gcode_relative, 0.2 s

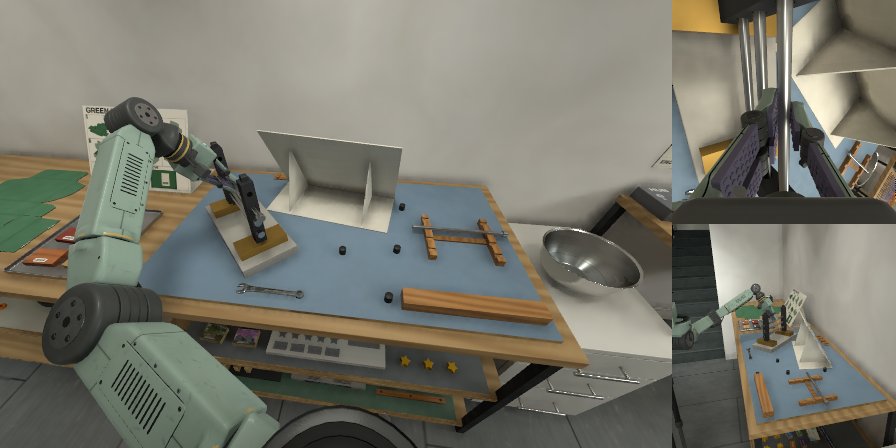R 827 307 189, 44 -38 -81, 51 -64 57, 10. Base. Camera 240 3 561, 75 3 -66, 3 -100 0

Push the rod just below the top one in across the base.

G91 G1 X11.8 Y9.3 Z0.1 A0.0 B0.0 C0.0 S0.0
